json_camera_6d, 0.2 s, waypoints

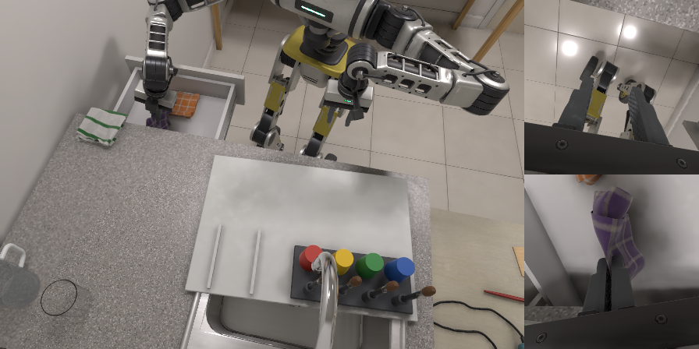R -333 -185 1067, -26 44 86, 94 30 14, 3. L 209 -150 923, -3 46 89, -98 -19 7, 39. Base. Camera 1011, 3 -46 -89
{"right": {"position": [-0.333, -0.185, 1.067], "rotation": [0.199, -0.844, 0.499, 0.944, 0.302, 0.135], "gripper": 0.003}, "left": {"position": [0.209, -0.150, 0.923], "rotation": [-0.203, 0.868, -0.454, -0.979, -0.194, 0.067], "gripper": 0.039}, "base": [0.000, 0.000, 0.000]}

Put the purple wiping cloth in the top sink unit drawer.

{"right": {"position": [-0.312, -0.164, 1.082], "rotation": [0.197, -0.842, 0.502, 0.940, 0.308, 0.148], "gripper": 0.000}, "left": {"position": [0.209, -0.150, 0.923], "rotation": [-0.193, 0.868, -0.458, -0.981, -0.186, 0.062], "gripper": 0.039}, "base": [0.000, 0.000, 0.000]}
